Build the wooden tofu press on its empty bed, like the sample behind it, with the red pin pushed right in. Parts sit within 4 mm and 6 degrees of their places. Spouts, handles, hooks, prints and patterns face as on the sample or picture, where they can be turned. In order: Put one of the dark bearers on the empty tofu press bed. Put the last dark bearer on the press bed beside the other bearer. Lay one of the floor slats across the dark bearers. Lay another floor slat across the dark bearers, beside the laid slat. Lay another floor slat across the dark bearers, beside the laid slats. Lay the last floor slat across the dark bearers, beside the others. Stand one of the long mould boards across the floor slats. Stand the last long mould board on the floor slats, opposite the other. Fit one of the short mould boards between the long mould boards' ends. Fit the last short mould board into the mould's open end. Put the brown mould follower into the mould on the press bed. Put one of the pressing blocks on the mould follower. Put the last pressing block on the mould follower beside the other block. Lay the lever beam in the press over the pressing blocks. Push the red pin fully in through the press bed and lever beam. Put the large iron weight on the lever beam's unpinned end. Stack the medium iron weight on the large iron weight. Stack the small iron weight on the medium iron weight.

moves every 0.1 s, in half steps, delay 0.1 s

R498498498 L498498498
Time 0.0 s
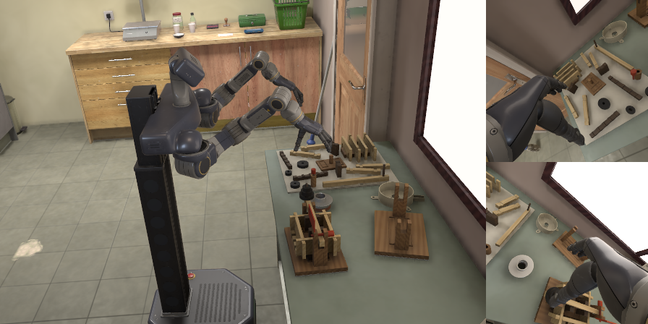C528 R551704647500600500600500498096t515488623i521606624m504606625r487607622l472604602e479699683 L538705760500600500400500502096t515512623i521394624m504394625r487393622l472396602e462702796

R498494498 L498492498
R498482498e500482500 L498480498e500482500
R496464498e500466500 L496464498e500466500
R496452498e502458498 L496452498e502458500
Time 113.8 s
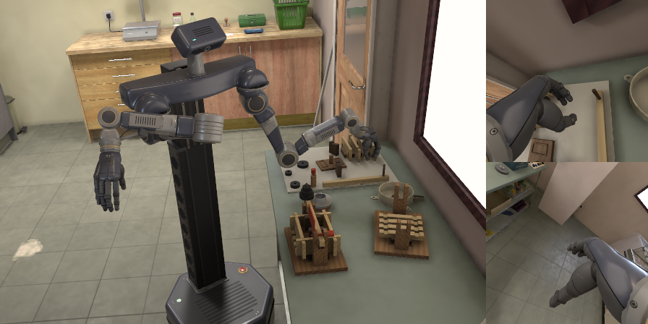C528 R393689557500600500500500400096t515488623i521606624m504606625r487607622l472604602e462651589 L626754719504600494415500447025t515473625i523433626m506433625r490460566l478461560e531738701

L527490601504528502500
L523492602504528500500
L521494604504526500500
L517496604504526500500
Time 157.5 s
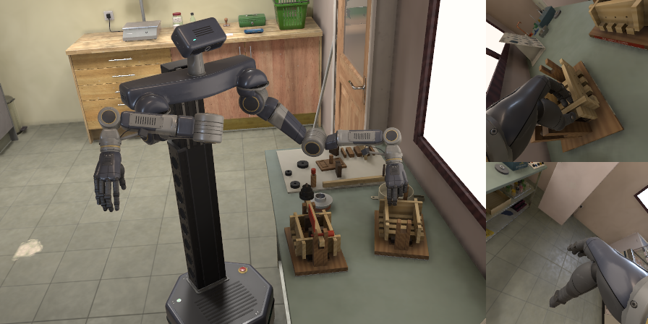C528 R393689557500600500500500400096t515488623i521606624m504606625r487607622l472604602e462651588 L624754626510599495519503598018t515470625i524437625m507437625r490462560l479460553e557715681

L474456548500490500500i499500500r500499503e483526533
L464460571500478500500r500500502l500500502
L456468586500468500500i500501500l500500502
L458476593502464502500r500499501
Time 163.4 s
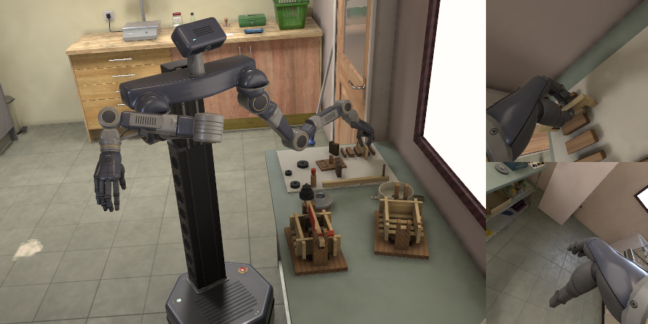C528 R393689557500600500500500400096t515488623i521606624m504606625r487607622l472604602e463651589 L629764764499599512400500494006t515462624i524441625m506441625r490460563l479461557e541728716

L498470502t502479491r500500497l501499498
L498452502r500500497l500499498
L498434500
L498418500m500511494r500499497l500500498
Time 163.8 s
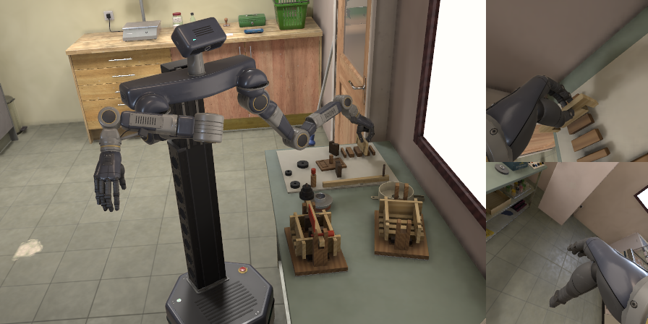C528 R393689557500600500500500400096t515488623i521606624m504606625r487607622l472604602e463651589 L629756764499599512400500494006t515462624i523441625m505442626r490460560l479459554e542727717

L498432500
L498466502l500499498
Lr499499499
hold
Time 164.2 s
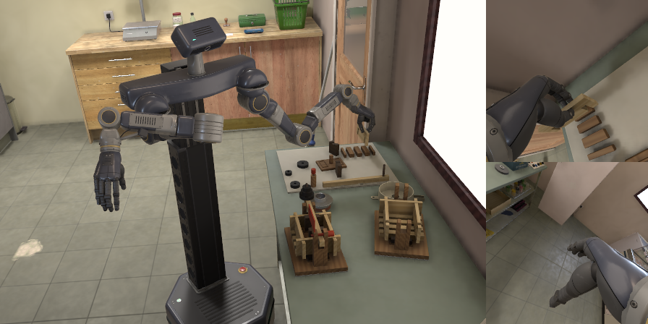C528 R393689557500600500500500400096t515488623i521606624m504606625r487607622l472604602e463651589 L629745764499599512400500494006t515462624i523441625m506442625r491459557l479459552e545724718

hold
L496476500r500499499l500500499
L496454500
L498450500
L498460500
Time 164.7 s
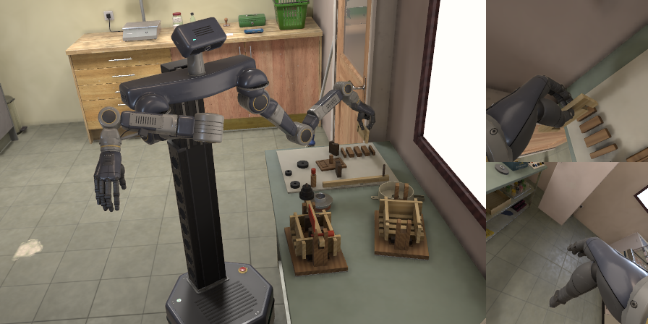C528 R393689557500600500500500400096t515488623i521606624m504606625r487607622l472604602e463651589 L629740764500599512400500494006t515462624i523441625m506442625r490458556l478458551e547722719

L498476500
hold
hold
hold
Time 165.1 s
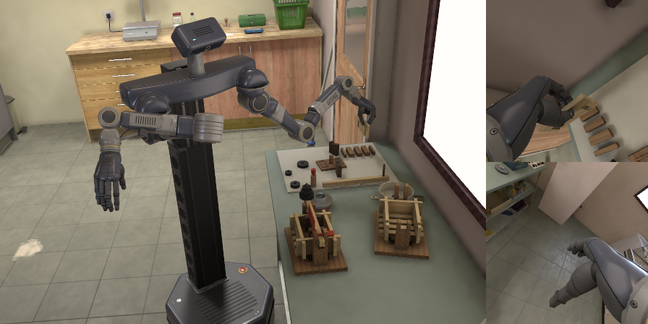C528 R393689557500600500500500400096t515488623i521606624m504606625r487607622l472604602e463651589 L629735764499599512400500494006t515462624i523441625m506442625r490457556l478458551e548720720

B502498501
B509494502
B519488503
B529482505
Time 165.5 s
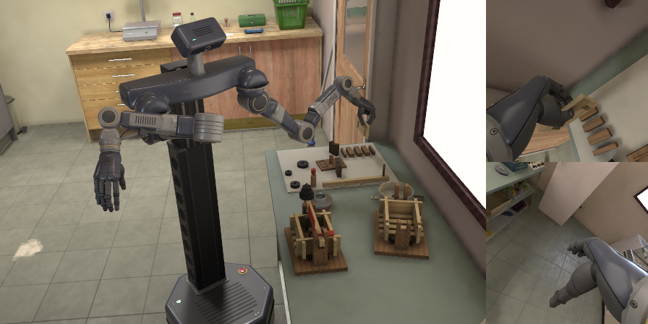C528 R393689555500600499500499400096t515488623i521606624m504606625r487607622l472604602e463651587 L628735762499599511400500494006t515462624i523441625m506442625r490457556l478458551e548720718

B538477507
B545472509
L500498496502500500500 B549469510
L498498500 B552467511
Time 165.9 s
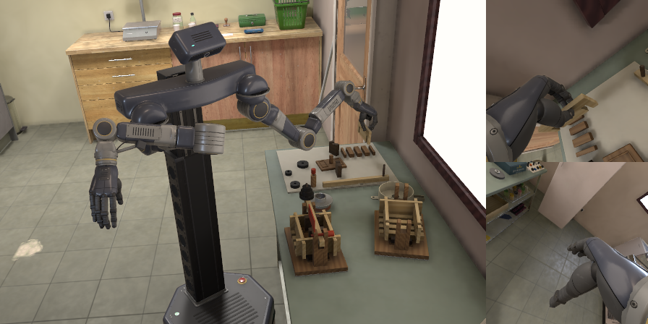C528 R396689532500600500502500400096t515488623i521606624m504606625r487607622l472604602e465651568 L627735745499599512400500492006t515462624i523441625m506442625r490457556l478458551e547720702

B554467511
B554467510
Lt501479492 B551468510
B547471509
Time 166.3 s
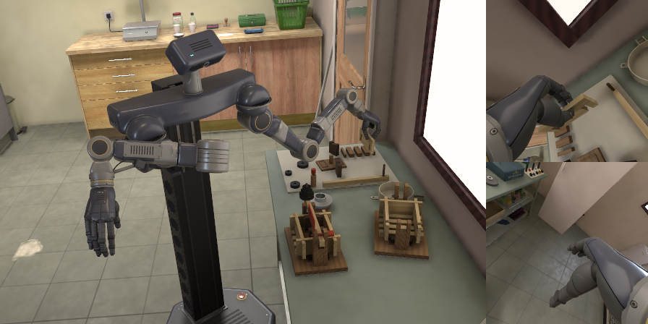C528 R402689502500600500506500400096t515488623i521606624m504606625r487607622l472604602e469651541 L625735722499599512401500488006t515462624i523441625m506442625r490457556l478458551e547720677

B541475508
B534479507
B525484505
B515490503
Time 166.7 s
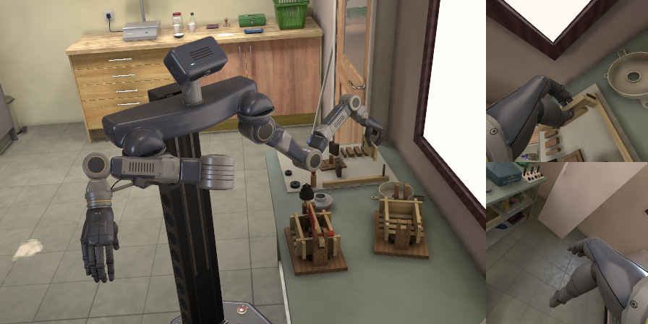C528 R406690480500600500508500400096t515488623i521606624m504606625r487607622l472604602e473651520 L624735706498599512401500486006t514463624i523442625m506442625r490457556l478458551e547720658

B506496501
hold
hold
hold
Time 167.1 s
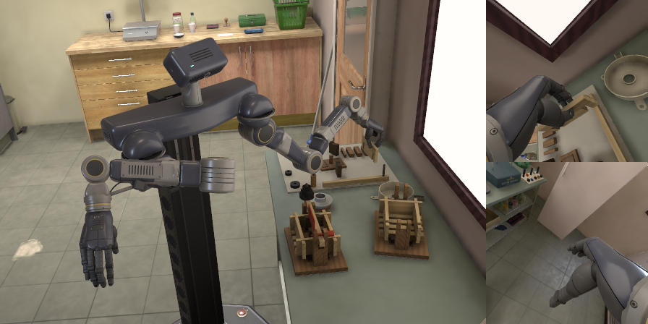C528 R406689478500600499508499400096t515488623i521606624m504606625r487607622l472604602e473651515 L623735705498599512401500486006t514463624i523442625m506442625r490457556l478458551e547720654

hold
hold
hold
hold
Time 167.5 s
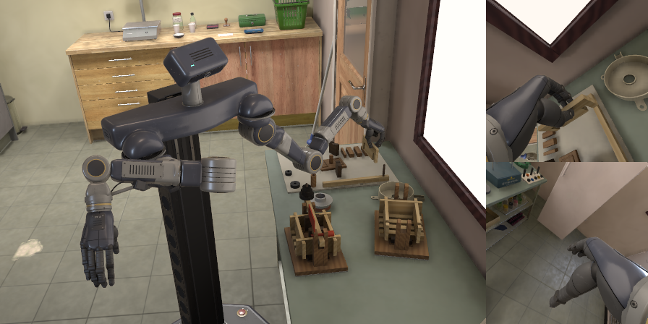C528 R407689477500600500509500400096t515488623i521606624m504606625r487607622l472604602e473651515 L624735704498599512401500486006t514463624i523442625m506442625r490457556l478458551e547720654

hold
hold
L508478473500496500500
L519456445500492500500
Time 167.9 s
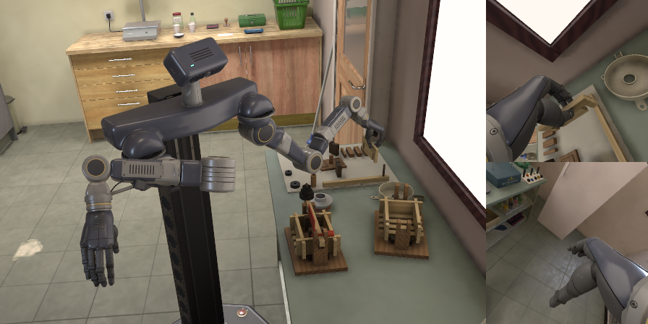C528 R407689478500600499508499400096t515488623i521606624m504606625r487607622l472604602e473651515 L624735704498599512401500485006t514463624i523442625m506442625r490457556l478458551e547720654

L526440430500488500500
L531436426498484500500
L531436422498484500500
L529438418498484500500
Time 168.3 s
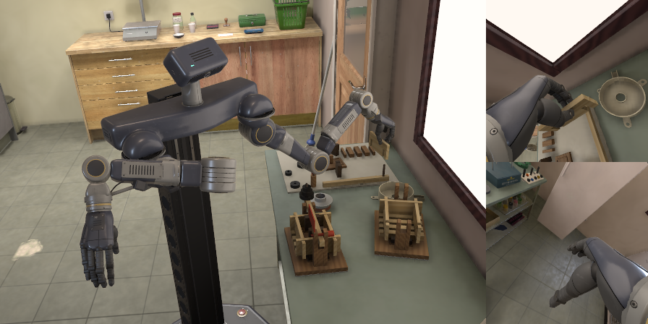C528 R407689477500600500508500400096t515488623i521606624m504606625r487607622l472604602e473651515 L630722688497599511403500475006t514463624i523442625m506442625r490457556l478458551e553718648

L526446412498482500500
L520458405500480500500
L515472399500478500500
L511482397500478500500
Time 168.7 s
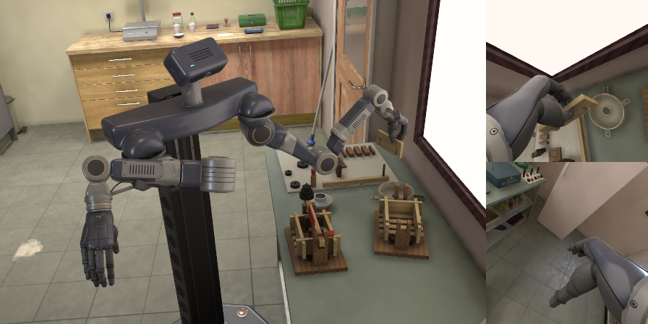C528 R407689478500600500508500400096t515488623i521606624m504606625r487607622l472604602e473651515 L636712667496599510408500462006t514463624i523442625m506442625r490457556l478458551e559713640

L507492396500476500500
L501500396500474500500
L499508396500472500500
L497514395500470500500
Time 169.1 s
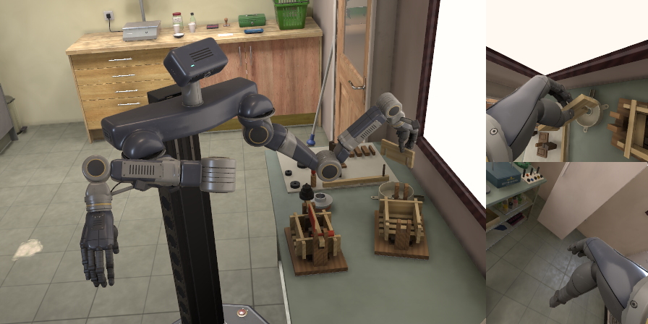C528 R407689478500600500508500400096t515488623i521606624m504606625r487607622l472604602e473651515 L637711644494599509417500444006t514463624i523442625m506442625r490457556l478458551e562713628

L495518395502468500500
L493522397502466500500
L491528399502464500500
L491534403502464500500
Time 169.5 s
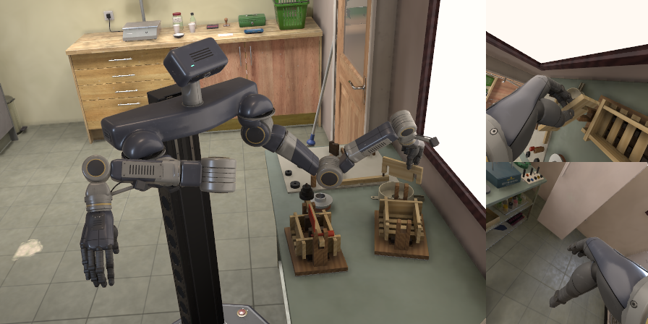C528 R407689478500600500508500400096t515488623i521606624m504606625r487607622l472604602e473651515 L636716620492599509433501425006t514463624i523442625m506442625r490457556l478458551e562712615

L488540409502464500500
L486544414502462500500
L485546420502462498500
L484546426502466498500
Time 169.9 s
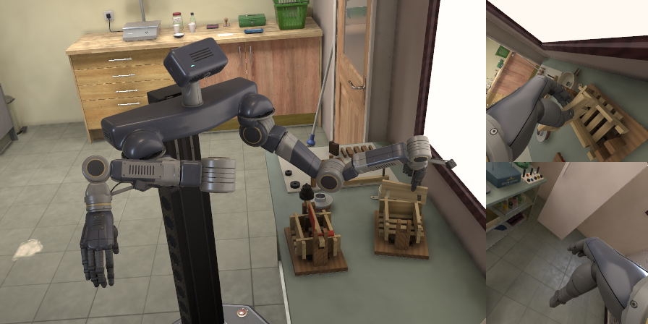C528 R407689478500600500508500400096t515488623i521606624m504606625r487607622l472604602e473651515 L634726600489599508457503410006t514463624i523442625m506442625r490457556l478458551e561708602

L487546445500474500500
L491540469500482500500
L495524488500490500500
hold
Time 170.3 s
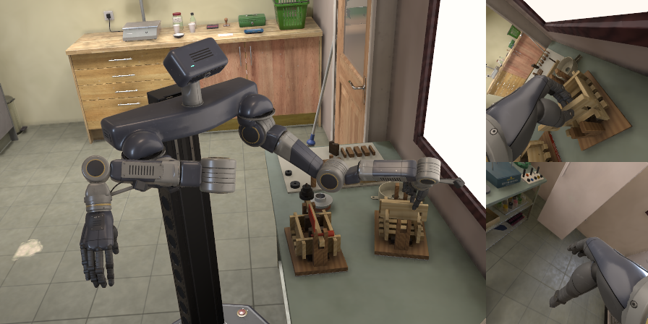C528 R407689477500600500508500400096t515488623i521606624m504606625r487607622l472604602e473651515 L631736589488599508474505403006t514463624i523442625m506442625r490457556l478458551e561702593

hold
hold
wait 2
Lt502479492m499512494r500502501
hold
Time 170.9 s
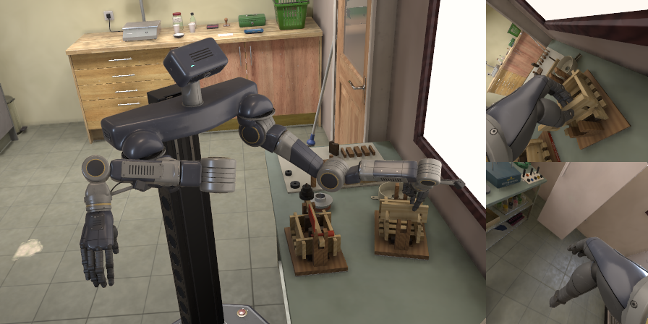C528 R407689478500600500508500400096t515488623i521606624m504606625r487607622l472604602e473651515 L632736589488599507475504403006t514463624i523442625m506442625r490457556l478458551e561702593

Lr500502501
Lr500502501
Lr500502501
Lr500502501
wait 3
L498508502498498498500
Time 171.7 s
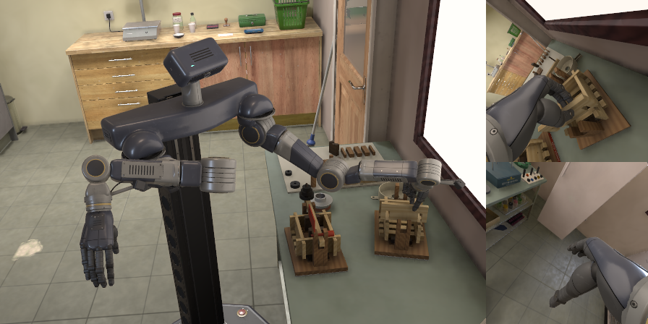C528 R407689478500600500508500400096t515488623i521606624m504606625r487607622l472604602e473651515 L632736589488599507475504403006t514463624i523442625m505442625r490462558l478458551e561702593

L500518502
L500526502
L498528500498500500500
L498526500
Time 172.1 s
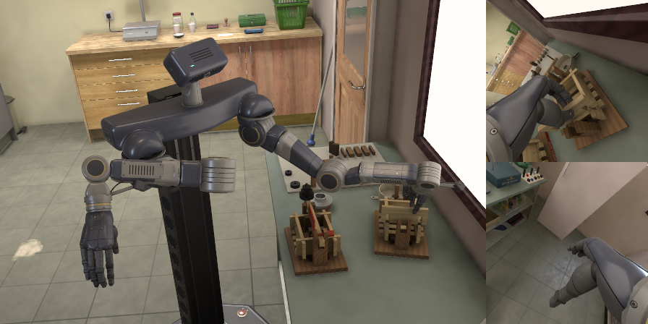C528 R407689478500600500508500400096t515488623i521606624m504606625r487607622l472604602e473651515 L632740589489599506476504403006t514463624i523442625m505442625r490462558l478458551e561703593

L498522502
L496520502
L496514502
L498506502
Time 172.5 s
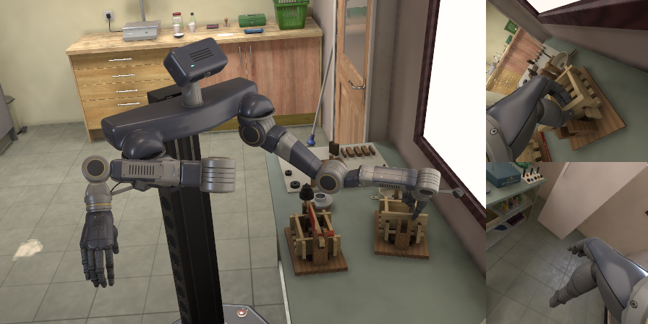C528 R407689478500600500508500400096t515488623i521606624m504606625r487607622l472604602e473651515 L632746589489599506476503403006t514463624i523442625m505442625r490462558l478458551e560704593

hold
hold
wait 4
L496498502
hold
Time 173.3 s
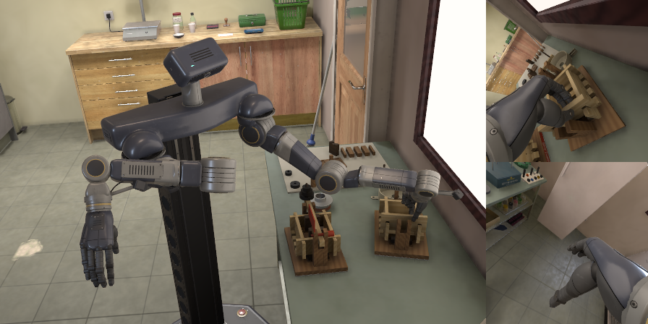C528 R407689478500600500508500400096t515488623i521606624m504606625r487607622l472604602e473651515 L632747589489599506476503403006t514463624i523442625m505442625r490462558l478458551e560704593

hold
hold
L496500502
L496504500
L498506500
